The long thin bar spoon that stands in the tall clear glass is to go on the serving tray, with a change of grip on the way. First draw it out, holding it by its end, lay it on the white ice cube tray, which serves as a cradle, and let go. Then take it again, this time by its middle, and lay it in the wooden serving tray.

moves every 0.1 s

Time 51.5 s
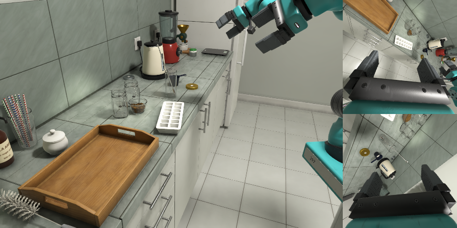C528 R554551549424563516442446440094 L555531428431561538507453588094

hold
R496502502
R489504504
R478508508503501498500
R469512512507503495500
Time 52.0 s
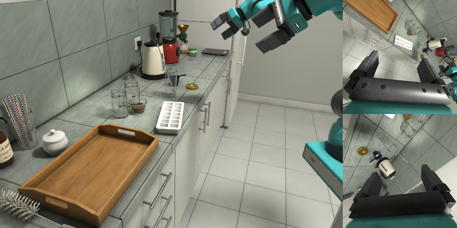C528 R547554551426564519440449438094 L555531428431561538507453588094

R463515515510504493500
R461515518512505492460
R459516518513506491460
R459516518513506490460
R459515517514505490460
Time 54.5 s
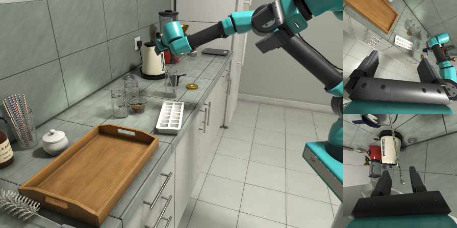C528 R482583584467559574417521448044 L556531428431561538507453588094

R492514518500500500483
R494511514
R496508510
R498504504
hold
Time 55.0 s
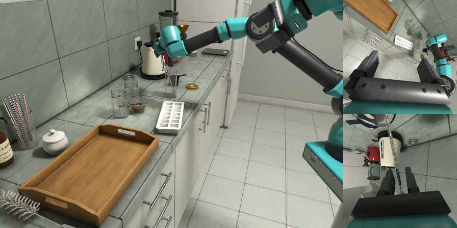C528 R479587589467559574417521448027 L555531428431561538507453588094

R500499500
R500500500500500500472
R500500500
hold
hold
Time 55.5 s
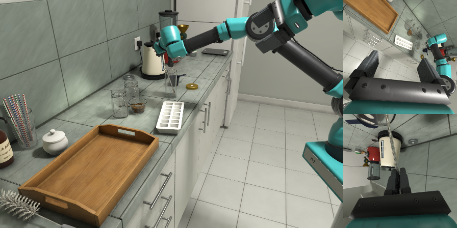C528 R479587589467559574417521448005 L555531428431561538507453588094

hold
hold
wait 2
R499491500
R500480500501500501500
R504467498503500504500
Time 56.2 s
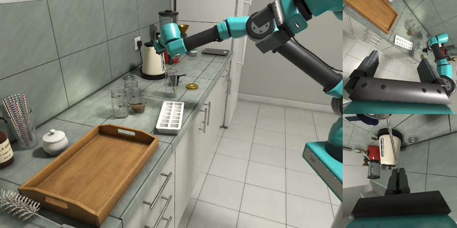C528 R479583589467558575417520448004 L555531427431561538507453588094

R508457496504500507500
R513451495504501509500
R517449496504502511500
R520452504500506512500
R522457513496510512500
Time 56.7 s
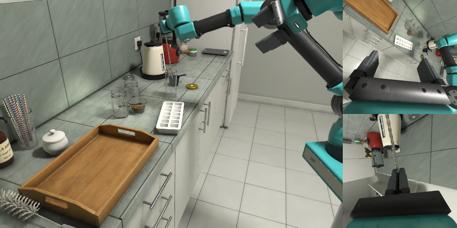C528 R487557588461547579412507453004 L556531428431561538507453588094

R521466520492512510500
R519475521489512508500
R516485514488513507500
R514492505488513507500
R512502499488513506500
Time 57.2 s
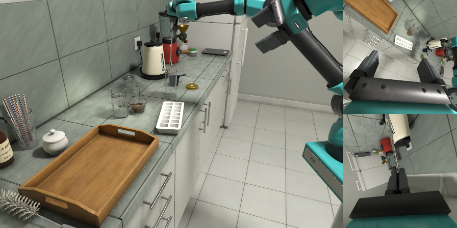C528 R497545596471558576404485475004 L555531428431561538507453588094

R512509495488513506500
R512514492487513506500
R513514491488513506500
R513517489488513506500
R514518487487513507500
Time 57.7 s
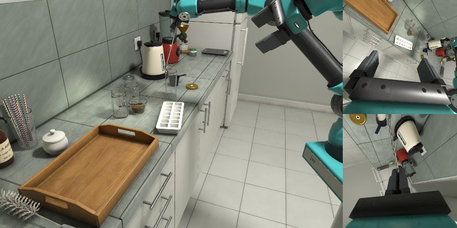C528 R504552592482572567404471505004 L555531428431561538507453588094

R514518485487512507500
R513520483488512506500
R513521481488513506500
R513522479487513506500
R513521477487512506500
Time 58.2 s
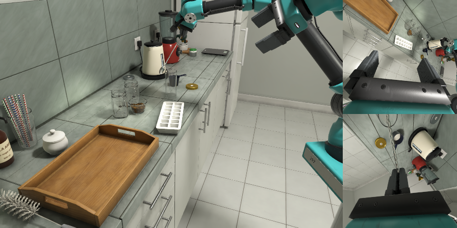C528 R511564583486584552413464535004 L555531428431561538507453588094

R512523475487512507500
R511524472487513507500
R511524470487513506500
R510525468488512506500
R509526467488512507500
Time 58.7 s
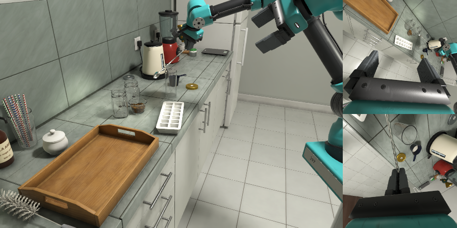C528 R518577567486593534430466563004 L556531428431561538507453588094

R508529465487512506500
R508531464487513506500
R506533463487513507500
R506535462487512507500
R505538462487512506500
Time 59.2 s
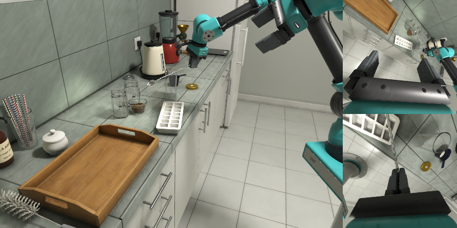C528 R522595547480597515452477584004 L555531428431561538507453588094

R504539462487512506500
R503540463488512507500
R503542464488512507500
R501543466489511506500
R500544469490510505500
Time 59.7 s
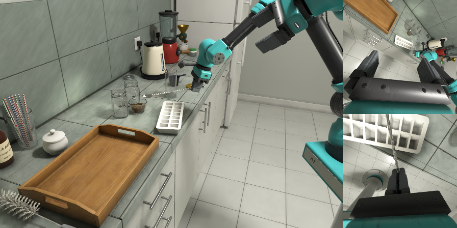C528 R524618527470595499475493597004 L555531428431561538507453588094

R498545475493507504500
R497541483496504503500
R498532488
R499521494
R499511498
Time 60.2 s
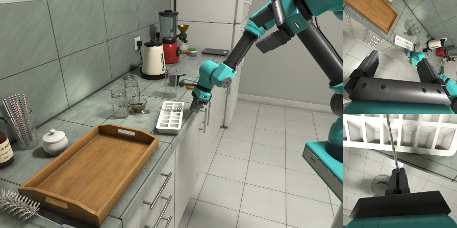C528 R523637517466594494482500598004 L556531428431561538507453588094

hold
hold
hold
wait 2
R499499501
hold
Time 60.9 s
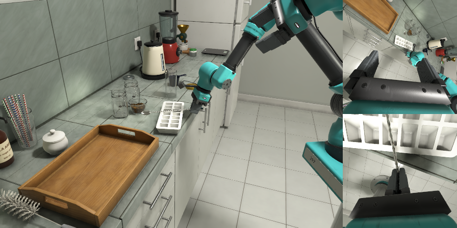C528 R523638517466594494482500598004 L555531428431561538507453588094

hold
R500500500
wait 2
R501503500
R502506499499501500500
R502508499
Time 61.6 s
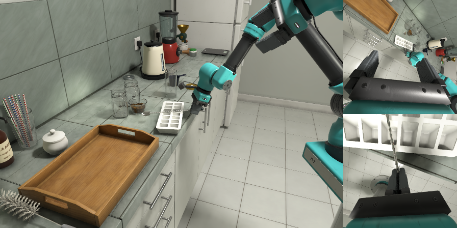C528 R523639517466594494483500598004 L555531428431561538507453588094

R502507499500500500518
R501504499
hold
hold
hold
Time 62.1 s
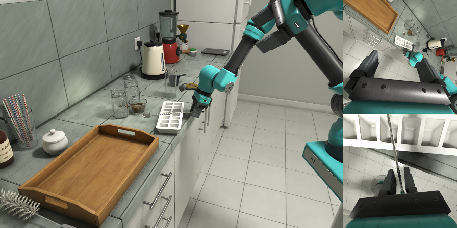C528 R524641517466594494483500598022 L555531428431561538507453588094

R500494500
R500485500
R495476499
R487471498500500501500
R474477495499500502500
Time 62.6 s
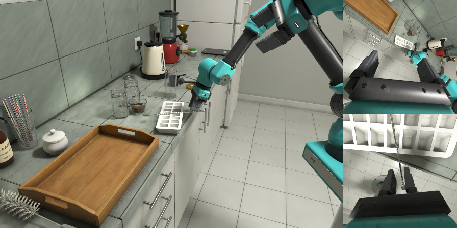C528 R521631517465593494483500598022 L555531428431561538507453588094

R462486493499500502500
R459494493500500502500
R464496494500500502500
R473498496
R483498497500500501500
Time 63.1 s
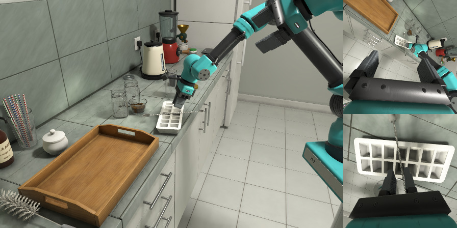C528 R502627513462592493483501598022 L556531428431561538507453588094

R492499499
hold
hold
hold
R497505500
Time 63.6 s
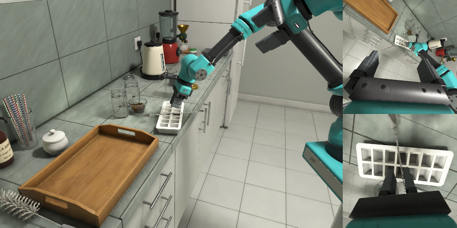C528 R500627513462592493483500598022 L555531428431561538507453588094

R495510500
R493515500
R493517500
R494515500
R496510501
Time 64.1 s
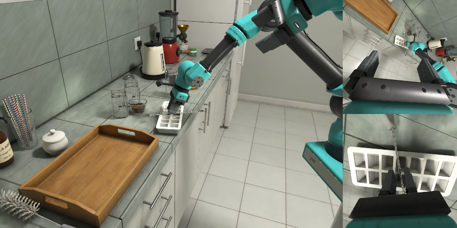C528 R497635513462592493482500598022 L555531428431561538507453588094

R498505500
hold
R500500500
R500500501500500500478
hold
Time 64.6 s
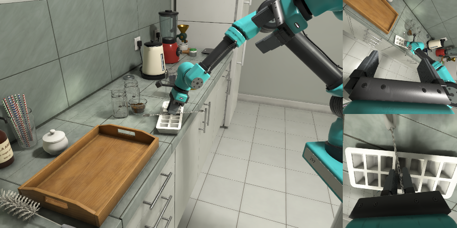C528 R496636513462592493483500598011 L555531428431561538507453588094

hold
hold
hold
hold
R499492499
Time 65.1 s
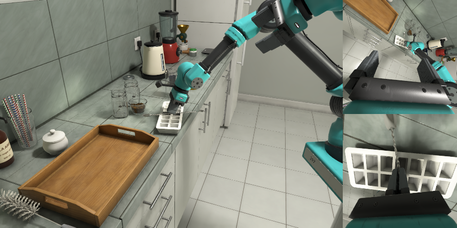C528 R496635513462592493483501598003 L555531428431561538507453588094

R498482497
R497470493500499500500
R495463488500498500500
R492459481501495501500
R489459475502491501500
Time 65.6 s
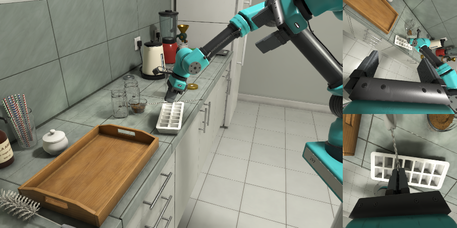C528 R493617506461592492477499597003 L556531428431561538507453588094

R486464468502488501500
R483471462502485502500
R481480457502483503500
R480488455502483503500
R479494452503483502500
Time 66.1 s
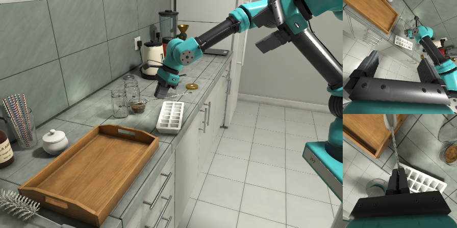C528 R484604484461591484449493586003 L555531428431561538507453588094

R479497452503483502500
R479499452502482503500
R480500453502483503500
R480501453503483503500
R480500453502483503500
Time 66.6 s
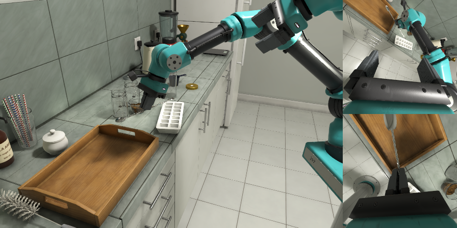C528 R473604457463590477425486564003 L555531428431561538507453588094

R480500453502483502500
R480501453503483502500
R480504453502483503500
R480509454502483503500
R481520460502485502500
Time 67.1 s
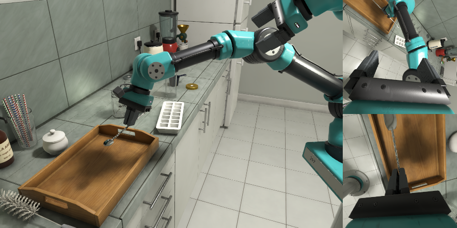C528 R462607431468590470409480536003 L556531428431561538507453588094

R483531465502488502500
R486540475501492502500
R489546483500495501500
R492545490
R494541492
